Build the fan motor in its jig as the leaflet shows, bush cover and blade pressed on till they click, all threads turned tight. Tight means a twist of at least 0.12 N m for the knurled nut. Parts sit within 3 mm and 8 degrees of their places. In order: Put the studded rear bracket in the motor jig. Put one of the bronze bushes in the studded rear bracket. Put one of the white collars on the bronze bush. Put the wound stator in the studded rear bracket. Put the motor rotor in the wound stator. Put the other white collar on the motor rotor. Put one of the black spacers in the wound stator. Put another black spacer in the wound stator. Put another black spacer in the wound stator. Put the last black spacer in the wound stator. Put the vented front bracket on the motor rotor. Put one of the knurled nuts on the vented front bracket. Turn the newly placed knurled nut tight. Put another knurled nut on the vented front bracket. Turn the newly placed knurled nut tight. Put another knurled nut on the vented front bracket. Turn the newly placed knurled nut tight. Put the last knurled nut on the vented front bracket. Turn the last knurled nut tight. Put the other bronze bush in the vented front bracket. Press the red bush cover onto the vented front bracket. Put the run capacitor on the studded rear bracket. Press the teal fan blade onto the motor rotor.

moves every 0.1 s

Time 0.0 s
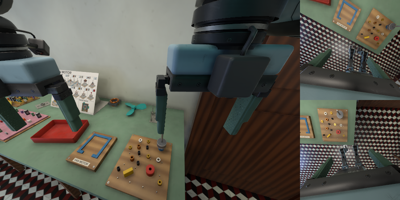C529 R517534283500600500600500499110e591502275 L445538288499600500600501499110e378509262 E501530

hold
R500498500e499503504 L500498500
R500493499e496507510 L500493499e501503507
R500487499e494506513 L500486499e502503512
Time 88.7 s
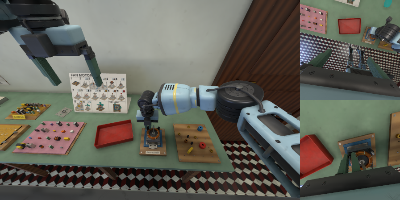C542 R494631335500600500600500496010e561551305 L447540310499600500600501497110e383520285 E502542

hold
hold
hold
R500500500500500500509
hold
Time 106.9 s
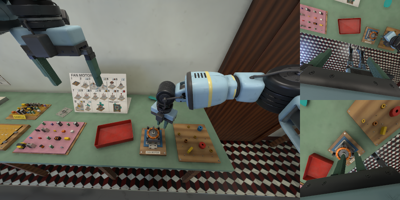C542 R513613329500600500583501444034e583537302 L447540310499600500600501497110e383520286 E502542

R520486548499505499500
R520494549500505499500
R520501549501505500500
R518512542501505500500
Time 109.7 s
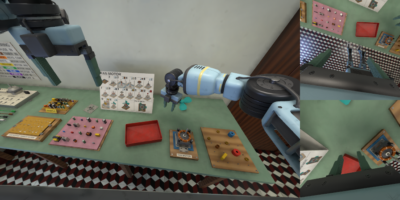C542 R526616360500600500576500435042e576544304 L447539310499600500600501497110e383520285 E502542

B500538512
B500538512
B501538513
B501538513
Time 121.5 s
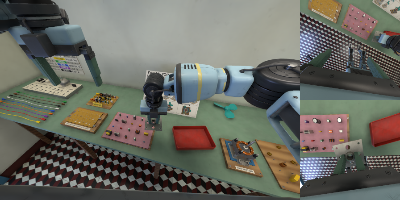C542 R501605326500600500600500496027e574535303 L447539310499600500600501497110e384520285 E502542

B499481494
B499479493
B500476492
B499473491
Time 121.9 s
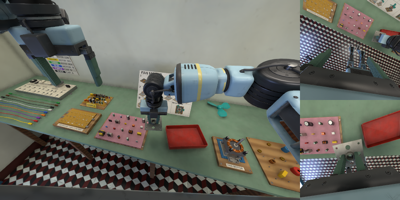C542 R501605326500600500600500496027e574535303 L447539310499600500600501497110e384520285 E502542

B499471490
B499469489
B499467489
B499466489
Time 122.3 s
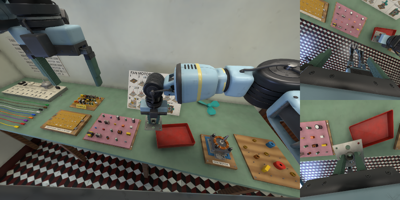C542 R501605326500600500600500496027e574535303 L447539310499600500600501497110e384520285 E502542

B499464488
B499463488
B499462488
B499462487
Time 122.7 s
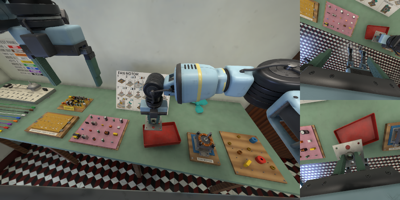C542 R501605326500600500600500496027e574535303 L447539310499600500600501497110e383520285 E502542

B499462487
B499462487
B499462487
B499462488
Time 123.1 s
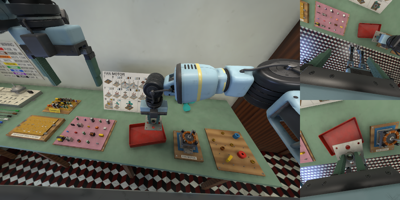C542 R501605326500600500600500496027e574535303 L447539310499600500600501497110e383520285 E502542

B499463488
B499465488
B499467489
B499468490
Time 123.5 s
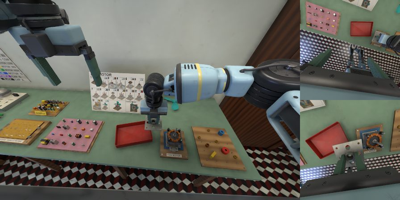C542 R501605326500600500600500496027e573535303 L447539310499600500600501497110e383520285 E502542

B499469490
B499472490
B499474491
B500477493
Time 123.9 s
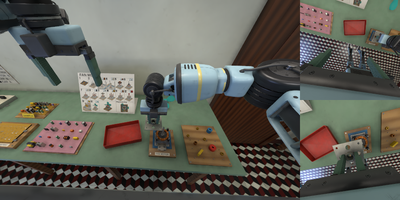C542 R501605326500600500600500496027e573535303 L447539310499600500600501497110e383520285 E502542

B500480494
B500483494
B499486495
B499489496
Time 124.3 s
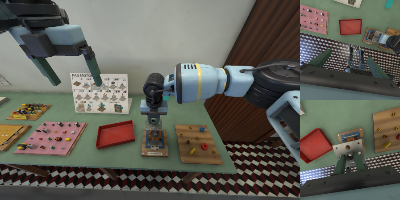C542 R501605326500600500600500496027e573535303 L447539310499600500600501497110e383520285 E502542

B500492497
B500495498
hold
hold
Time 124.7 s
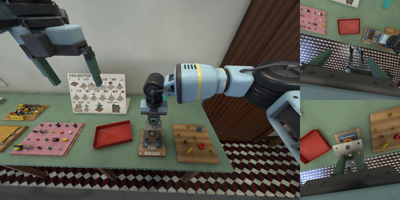C542 R501605326500600500600500496027e573535303 L447539310499600500600501497110e383520285 E502542

hold
hold
hold
R500509500
